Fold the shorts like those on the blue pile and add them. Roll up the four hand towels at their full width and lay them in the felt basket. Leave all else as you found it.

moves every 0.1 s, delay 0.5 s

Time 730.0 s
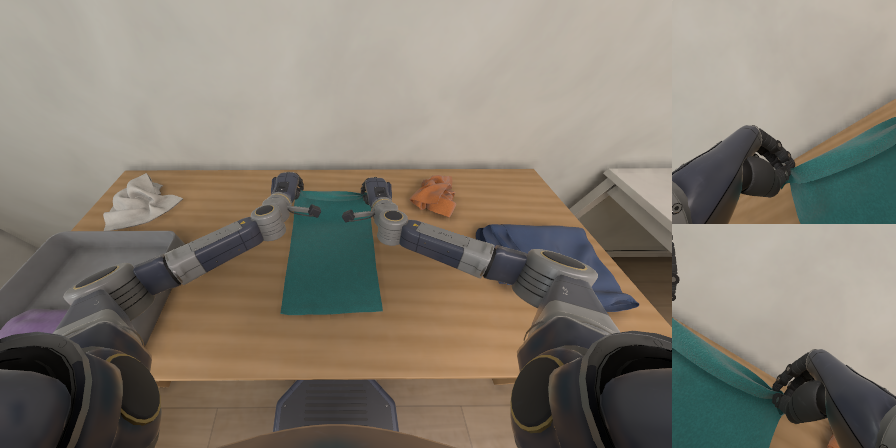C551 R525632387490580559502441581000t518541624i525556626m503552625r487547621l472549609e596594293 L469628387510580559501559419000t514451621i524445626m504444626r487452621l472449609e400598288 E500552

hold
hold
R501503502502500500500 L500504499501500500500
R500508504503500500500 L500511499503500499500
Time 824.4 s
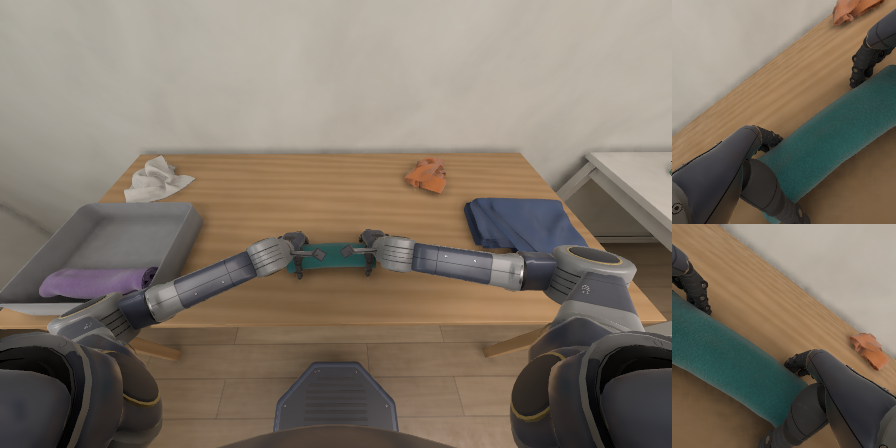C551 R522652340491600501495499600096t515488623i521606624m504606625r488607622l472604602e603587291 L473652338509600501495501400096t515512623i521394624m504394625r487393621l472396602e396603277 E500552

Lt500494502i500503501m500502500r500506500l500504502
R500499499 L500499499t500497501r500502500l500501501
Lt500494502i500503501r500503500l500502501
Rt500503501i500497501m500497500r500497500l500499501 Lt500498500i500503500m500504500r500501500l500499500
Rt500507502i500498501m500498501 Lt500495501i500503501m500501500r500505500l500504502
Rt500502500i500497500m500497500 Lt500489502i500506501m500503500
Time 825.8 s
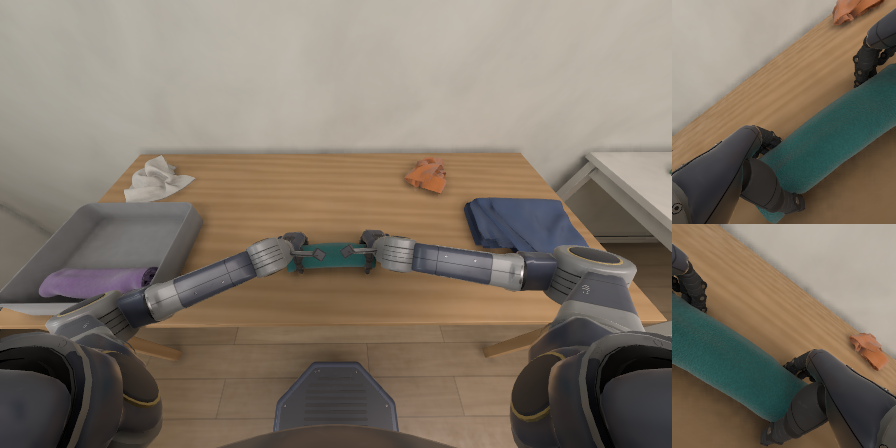C551 R522651340491600501495499600085t515499626i521597627m504600625r488599622l473598606e603587291 L473652338509600501495501400074t515493626i521406627m504402625r488403621l472403606e396603277 E500552

R500499500t500505499i500496499m500495500r500495500l500497502 L500499499t500491499i500505500m500504500r500503500
Rt500506499i500494499m500494500r500494500l501495502 Lt500493498i500505499m500505500r500504500l500504501
R500499499t500507498i500493499m500492500r500491500l501492502 Lt500492498i500507499m500506500r500506500l500506501
Rt500504498i500494499m500493499r500492500l500492502 L500499499i500508499m500509500r500510500l500509501
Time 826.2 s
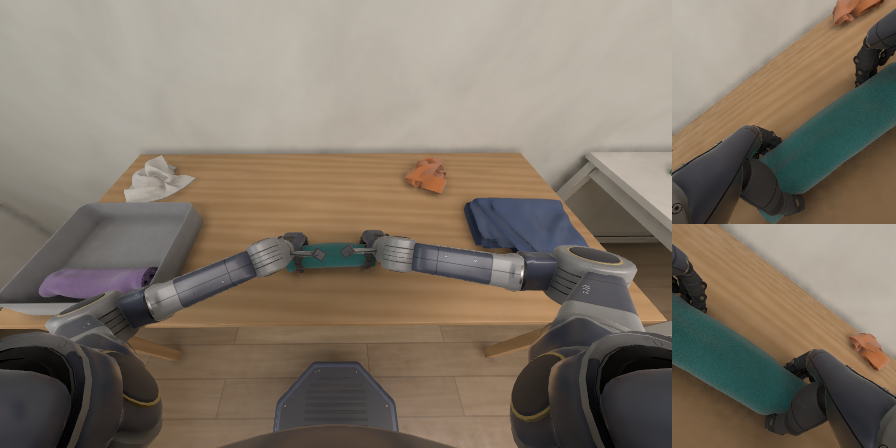C551 R522651340491600501495499600066t515513626i521592628m504596625r488597622l472597606e603587291 L473651338509600501495501400072t515492626i521408627m504403625r488406621l472406607e396603277 E500552

Rt500498499i500498499r500495500l500495501 Lt500498499i500507499m500509500r500511500l500510501
R500499499t500491500m500498500 Lr500509500l500508500
Rt499489501 Lt500504500i500501500m500502500r500503500l500503500
Rt500494501i500498500m500497501r500497500l500498500 L500499499t499507501i500498500m500501500r500499500l500498500
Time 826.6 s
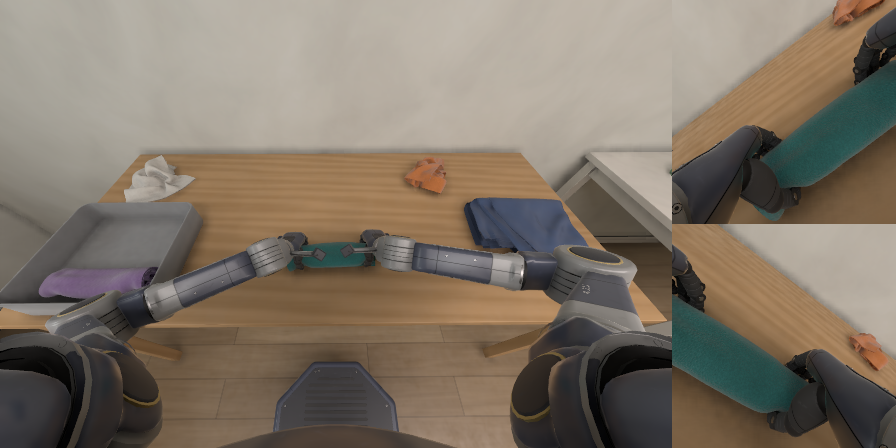C551 R522651340491600501495499600054t515519625i521586627m504590625r488590622l472593608e603587291 L473651338509600501495501400054t516481625i521415626m504410625r488410621l472409608e396603277 E500552

R500499499 Lt499509501i500497500r500497500l500496500
R500499499501500500500t500505500m500499500r500495500l500495500 L500499499501500500500t500504500i501500500m500503500r500500501l501500500
Rt500512499i500496500m500499500 Lt500501500i500501500r500501500
Rt501518497i500492499m500497499r499497500l500496500 L500499499t500496500i500505500m500505500r500505500l500504500
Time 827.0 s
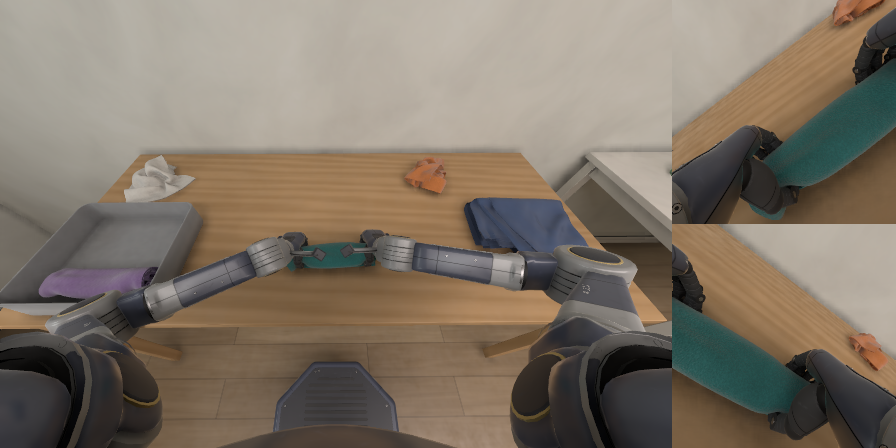C551 R522651340491600501495499600050t515519624i521583625m504584625r488584622l472586610e603587291 L473651338509600501495501400042t516478624i521422625m504419625r488421621l472420609e396603277 E500552

R501499499t501518497i500491499m500495499r499497500l500497500 Lt500495500i500502500m500501500r500506500l500505500
Rt501514497i500491499m500494499r500495500l500495500 Lt501488499i500505500m500502500l500505500
Ri500493499m500494499r500494500l500495500 Lt501482497i500508499m500504499r500504500l500504500
R500500499t500502500i500495500m500496500r500494500l500495500 Li500508499m500505499r500503500l500503500
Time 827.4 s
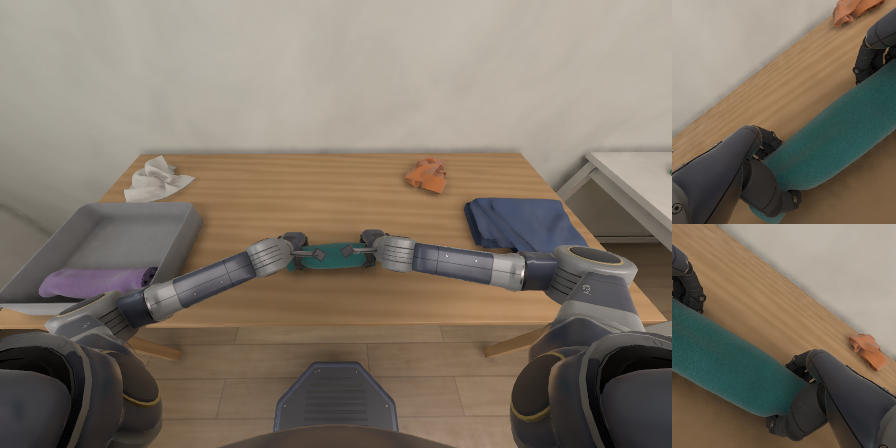C551 R522651340491600502495498600052t515515625i521581625m504582625r488580622l472582610e603587291 L473651338509600502495502400050t515485624i521421625m504420625r488420622l472418609e396603277 E500552

Rt499498501i500497500r500495500l500496500 Lt500492498i500506499m500505499r500505500l500504500
Rt499495502i500499501r500496500l500496500 Lt500499500r500505500l500505500
Rm500499500r500497500 Lt499502501i500502500m500502500r500505500
Rt499496501r500497500l500497500 Lt499504501i500500501l500503500
